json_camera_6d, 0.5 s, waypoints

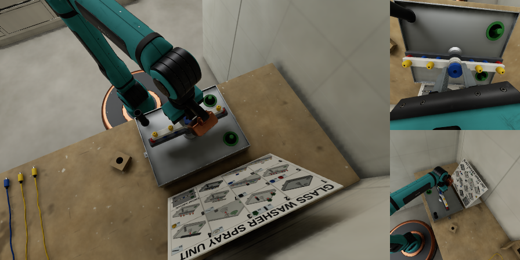R -27 -38 596, 6 35 93, 75 -63 19, 31. Camera 712, -6 -36 -93
{"arm": {"position": [-0.027, -0.038, 0.596], "rotation": [-0.657, -0.692, 0.301, 0.752, -0.630, 0.194], "gripper": 0.031}}

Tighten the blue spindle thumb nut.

{"arm": {"position": [-0.026, -0.037, 0.596], "rotation": [0.491, -0.823, 0.285, 0.869, 0.442, -0.221], "gripper": 0.000}}
